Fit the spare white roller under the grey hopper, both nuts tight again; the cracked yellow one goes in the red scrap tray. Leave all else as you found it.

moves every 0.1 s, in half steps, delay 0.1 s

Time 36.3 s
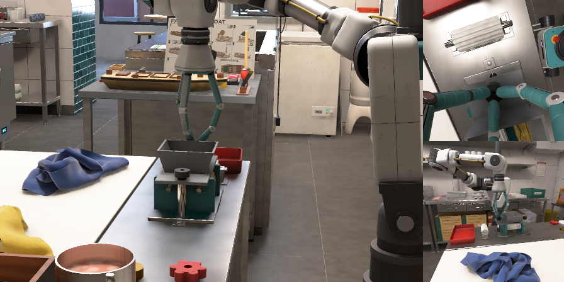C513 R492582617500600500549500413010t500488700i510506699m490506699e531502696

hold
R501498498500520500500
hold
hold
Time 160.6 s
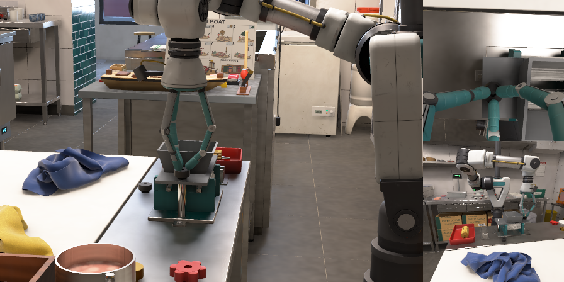C513 R488584573499600500565500576010t500489700i510505700m491506700e509505659

R499518497498656499500e511472497
R499518497498656499500m498498501
R499518497500656500500
R499518497501656498500
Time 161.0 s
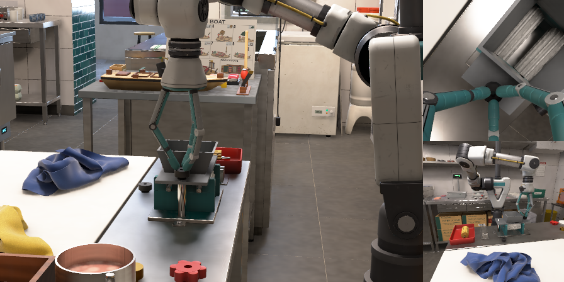C513 R488584573499600499600501497010t500488700i510505700m491506700e512499658

R499518497501656498500i500502501
R500518500501658498500t500498501e515464485
R500518500500658500500t500498500e519458483
R500518500500656500500i499503500m497499500e521456482
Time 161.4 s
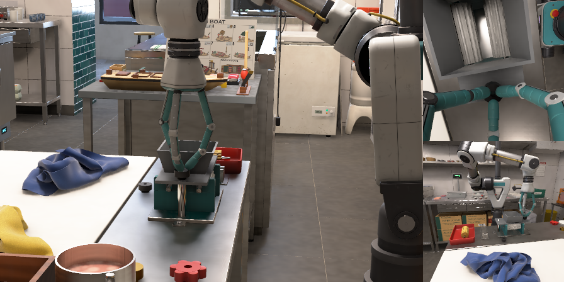C513 R488584573500600500560500420010t500488700i510504700m491505700e514492655

R500518500500630500500
R502516501501582498500i500504501
R502510501
R502496501
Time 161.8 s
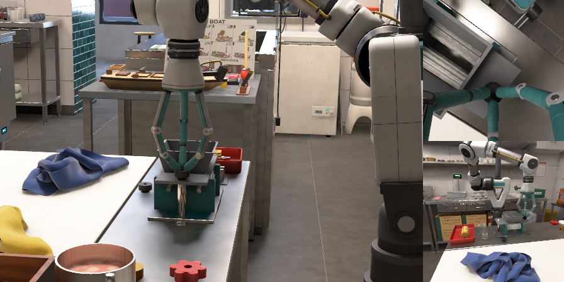C513 R488585573500600500497500400010t500488699i510505699m490505699e518485652

R503490499500478500500m498500502
R501490498500432500500t500499501
R502492497500390500500t500501500i500500501m501501500
R501496498500368500500t500502500i500498500
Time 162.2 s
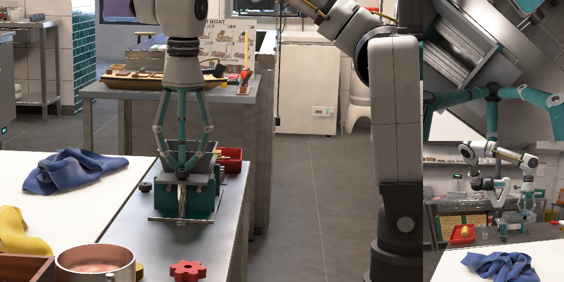C513 R488584573500600500516500401013t500487700i510508700m488505701e518486653

R501500498500360500500i500498499m502500499
R501500498500358500500
R502500497500358500500e483538514
R502498497500358500500
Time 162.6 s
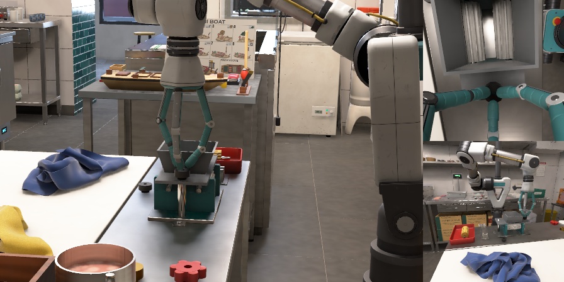C513 R488584573500600500582500443010t500488700i510506699m490506700e514493656

R502498497502358501500
R502500497499358502500
R501500498500358500500
R501500498500358500500
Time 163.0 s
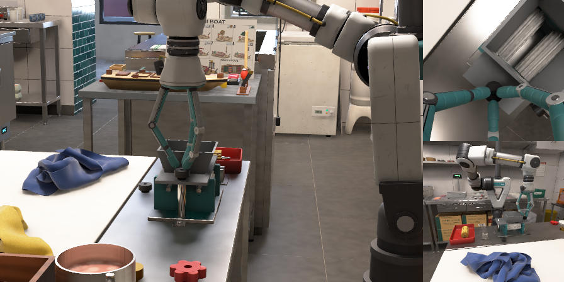C513 R488584573500600500598500521010t500488700i510506699m490505700e511499658

R501498498502358501500
R502498497502358501500
R504498497500356500500e491528504
R502500497500356500500
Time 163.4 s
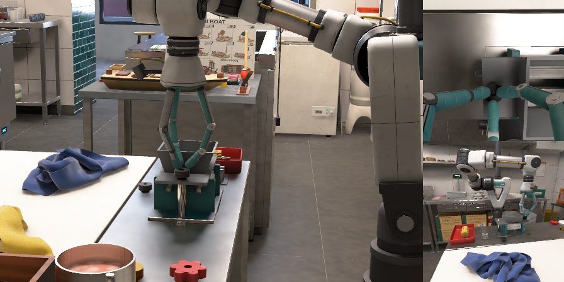C513 R488583573500600500551500586010t500488700i510506699m490505700e509506659

R503500499500358500500
R501500498500358500500
R501498498500358500500
R501498498500358500500
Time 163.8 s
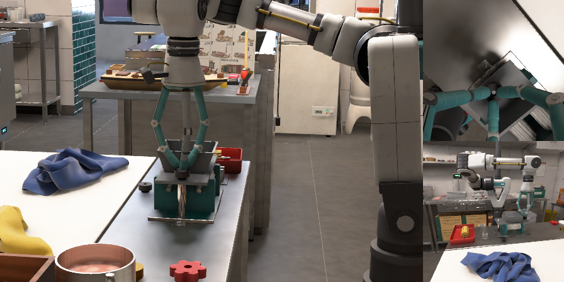C513 R488584573500600500471500596010t500488700i510506699m490505700e508510660

R502498497500358500500
R502498497500356500500
R502500497500382500500e496518500
R501500498500426500500
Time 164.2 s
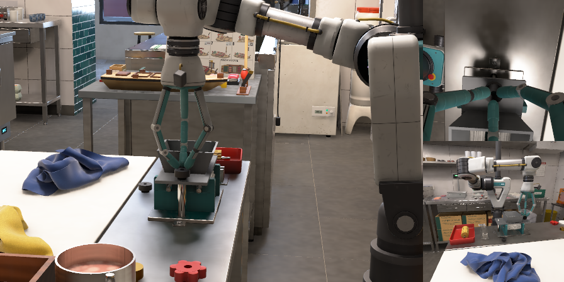C513 R488584573500600500410500544010t500488700i510506699m490505700e507515660

hold
hold
R502498497502498501500
hold
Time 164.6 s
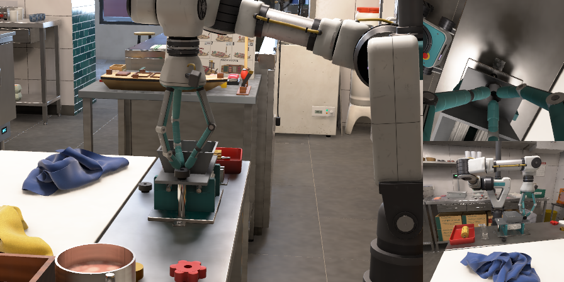C513 R488584573500600500403500523010t500488700i510506699m490505700e506516660

R502498497
R501500498500500500500
R501510498
R501518498
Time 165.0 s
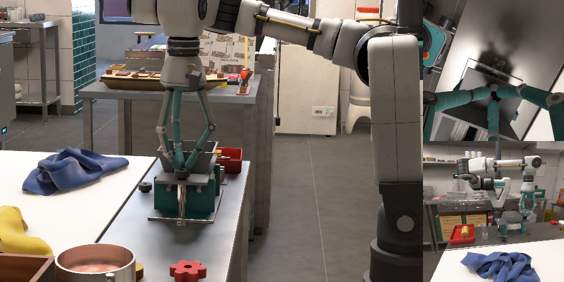C513 R488584573500600500403500522010t500488700i510506699m490505700e506516659

R502520497
R501518498500508500500
R501518498500546500500
R499518497500592500500t500499500
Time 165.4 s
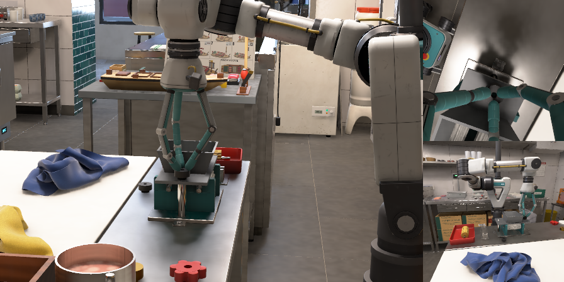C513 R488585573500600500403500525010t500489699i510506699m490506699e506517660

R499518497500626500500
R499516497500642500500i500499501e504482500
R501516498501646498500
R501516498501646498500t500499501
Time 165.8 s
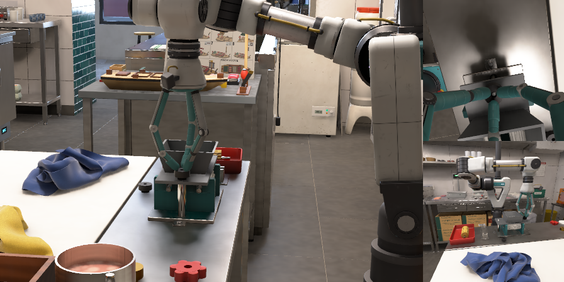C513 R488585573500600499441500581010t500489699i510506699m490506699e507515660

R501516498501646498500
R501516498500646500500
R501516498500646500500i499500501m500499501
R501516498500646500500e505476498
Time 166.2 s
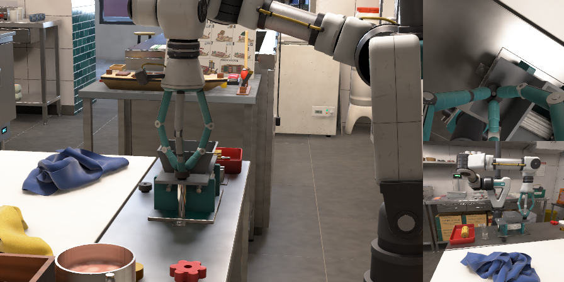C513 R488585573500600499521501598010t500489699i510506699m490506699e508510659

R501516498501646498500t500499501e508474498
R501516498501646498500i499500502m499499502
R501516498501646498500
R501516498501646498500t500499501
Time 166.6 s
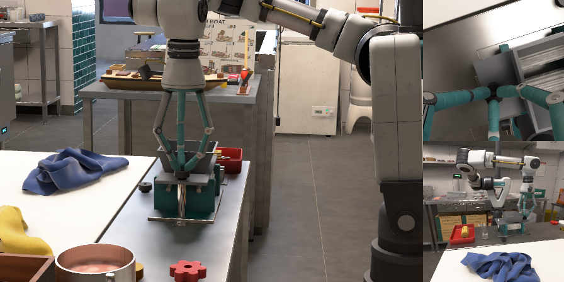C513 R488585573500600500586501550010t500488700i510505699m491506699e509505659

R501518498500646500500
R499518497500648500500e513466493
R501518498500648500500i498503501m497499501e512468491
R501516498501648498500i498505501m495498501e513466489
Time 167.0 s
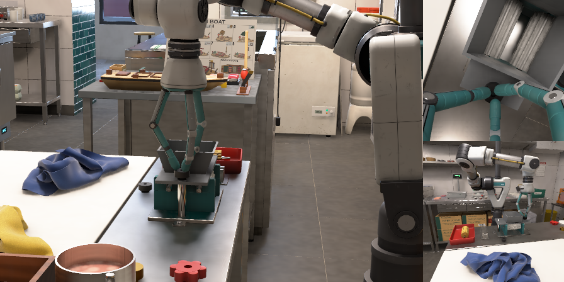C513 R488585573499600499595500469009t500489700i511501699m493507699e511500658

R501516498501646498500i497507501e512468486
R501516498501638498500i498509502m494498502
R502516497500600500500t500497501m493498502
Ri500508502
